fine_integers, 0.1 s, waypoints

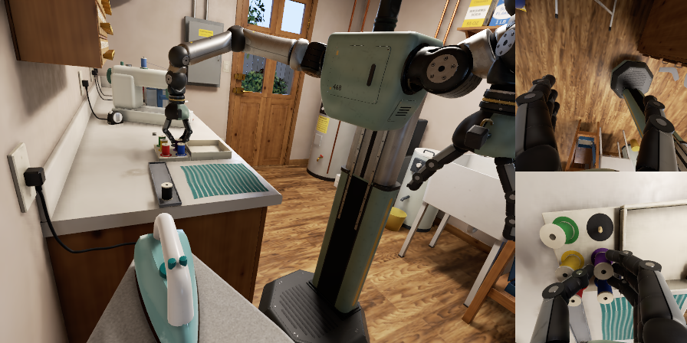R 537 -464 62, -2 1 -100, -99 12 2, 24, tips 0 -18 145, 23 15 145, 0 23 147, -23 15 145. L 349 437 221, 0 0 -100, 0 -100 0, 126, tips 0 76 145, 23 -74 147, 0 -74 147, -23 -74 147. Base. Camera 855 566 391, -54 -75 -38, -84 53 12
53740,-46351,6189,20779,-23415,-366,2363,0,-1797,14488,2303,1533,14530,0,2335,14707,-2303,1535,14530,34857,43717,22115,31400,10,-34,12610,0,7575,14485,2303,-7409,14653,0,-7409,14653,-2303,-7409,14652,0,0,0

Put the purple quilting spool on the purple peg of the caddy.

53692,-46370,6213,20779,-23418,-358,1995,0,-1752,14439,2303,1595,14529,0,2235,14658,-2303,1598,14529,34836,43727,22109,31400,9,-17,12610,0,7575,14485,2303,-7410,14652,0,-7410,14652,-2303,-7410,14652,45,1,6
